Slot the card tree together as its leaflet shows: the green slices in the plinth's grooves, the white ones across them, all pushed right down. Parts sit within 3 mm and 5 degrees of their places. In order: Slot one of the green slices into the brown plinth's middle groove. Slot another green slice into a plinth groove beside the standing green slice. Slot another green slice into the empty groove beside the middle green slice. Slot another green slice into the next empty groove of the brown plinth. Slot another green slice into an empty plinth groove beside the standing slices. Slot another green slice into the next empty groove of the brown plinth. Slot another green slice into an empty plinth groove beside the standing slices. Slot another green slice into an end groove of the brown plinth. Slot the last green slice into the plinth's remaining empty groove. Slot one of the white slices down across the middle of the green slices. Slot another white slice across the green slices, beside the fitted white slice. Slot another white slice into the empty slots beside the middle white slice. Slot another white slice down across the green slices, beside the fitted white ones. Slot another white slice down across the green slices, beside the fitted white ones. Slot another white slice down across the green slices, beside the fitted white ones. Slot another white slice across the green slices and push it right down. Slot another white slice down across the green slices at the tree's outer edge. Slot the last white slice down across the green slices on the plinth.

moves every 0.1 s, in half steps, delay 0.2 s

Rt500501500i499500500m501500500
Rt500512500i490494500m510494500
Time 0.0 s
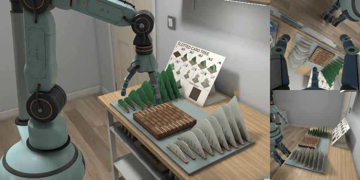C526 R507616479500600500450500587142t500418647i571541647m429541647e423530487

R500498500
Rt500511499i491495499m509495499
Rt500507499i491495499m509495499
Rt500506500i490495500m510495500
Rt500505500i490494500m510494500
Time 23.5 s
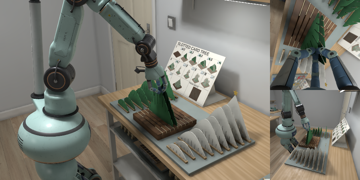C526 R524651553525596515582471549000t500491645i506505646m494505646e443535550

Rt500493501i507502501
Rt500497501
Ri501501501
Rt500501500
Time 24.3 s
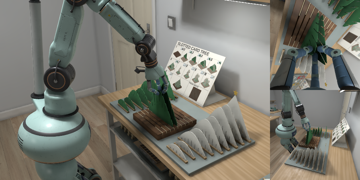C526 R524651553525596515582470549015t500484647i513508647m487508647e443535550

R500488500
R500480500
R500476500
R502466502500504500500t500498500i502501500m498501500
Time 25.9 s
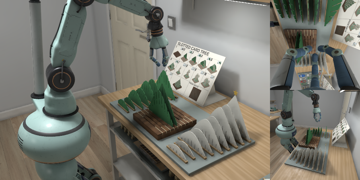C526 R531630592514599500599486497019t500482647i515509647m485509647e447538561

R513526589502534509500
R513532589504534509500
R513538589504534509500
R511542585505530507500
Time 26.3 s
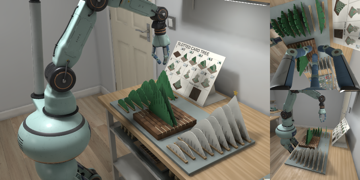C526 R533635611507600498596493472019t500482647i515509647m485509647e457547571

R510544572505524505500
R508544555503518505500
R505538534503512503500
R502530517502508500500
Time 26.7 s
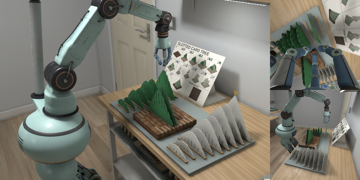C526 R535645627501600499589499454019t500482647i515509647m485509647e466557581

R501514504502504500500
R500504500
hold
hold
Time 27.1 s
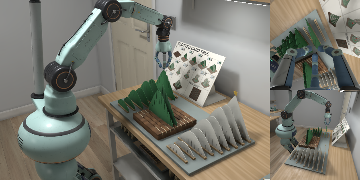C526 R536649630500600501587500450019t500482647i515509647m485509647e468559582

R500516500
R500532500t500506500i495497500m505497500
R500536502498500500500
R500530502
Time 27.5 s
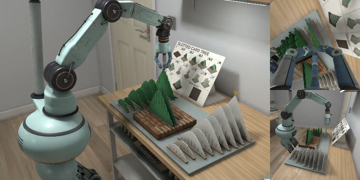C526 R536652630500600501587500450018t500483647i515509647m485508647e468560583

R500518500t500506500i495497500m505497500
Rt500505500i495497500m505497500
Rt500505500i495497500m505497500
Rt500504499i498498499m504498499
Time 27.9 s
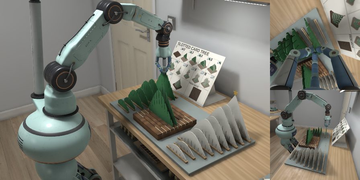C526 R536657630501600500587499450005t500490647i509506648m491505647e469562584

Rt500510494i487492491m511494492
R500498500t500518489i477486482m521489484
R500484500t500523484i470483474m527485476
R501466494t500521486i472483476
R506452473t500521486i472483476
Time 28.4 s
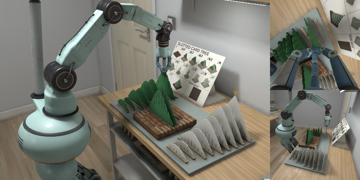C526 R536656630501600500587499450000t500493646i508505647m494503646e469561584

R512444445t500521486i472483477
R518448422m526486478
R521456406
R523466401
